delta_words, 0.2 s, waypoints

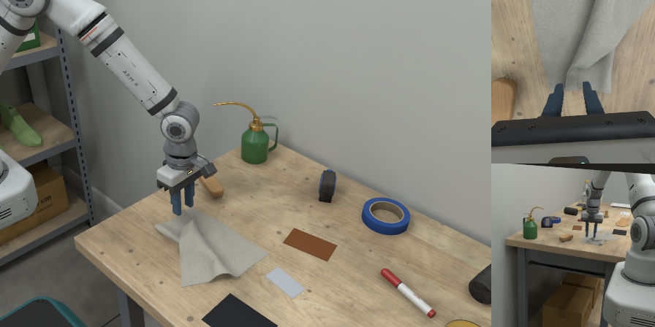R -116 735 890, 0 100 0, -61 -1 -79, 30. Camera 781, 2 57 82, 100 -4 0

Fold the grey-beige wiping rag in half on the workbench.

R right 3 up 25 near 21 cw 5
